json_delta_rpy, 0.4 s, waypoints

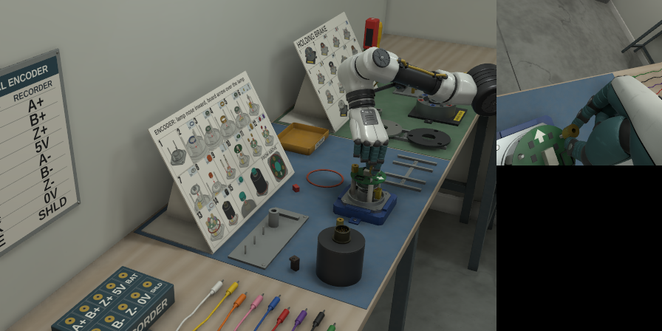R 521 -324 129, 0 0 -100, 18 98 0, 4, tips 15 33 124, 16 59 126, 6 44 64, -10 43 57, -22 42 52. Base. Camera 1256 756 797, -33 -82 -46, -93 37 0

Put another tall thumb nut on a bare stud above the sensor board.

{"arm": {"position": {"x": 1.5, "y": 0.0, "z": -8.3}, "rotation": {"roll": 0.8, "pitch": -0.1, "yaw": 0.0}, "grip": 0.00, "thumb": {"thumb_x": 0.6, "thumb_y": 6.6, "thumb_z": -1.8}, "index": {"index_x": 1.0, "index_y": -6.6, "index_z": -2.0}, "middle": {"middle_x": 0.0, "middle_y": 0.0, "middle_z": 0.2}, "ring": {"ring_x": 0.7, "ring_y": -0.5, "ring_z": -0.6}, "little": {"little_x": 0.6, "little_y": 0.0, "little_z": 0.1}}, "base": {"forward": 0.1, "left": 0.0, "turn_left": 0.0}}
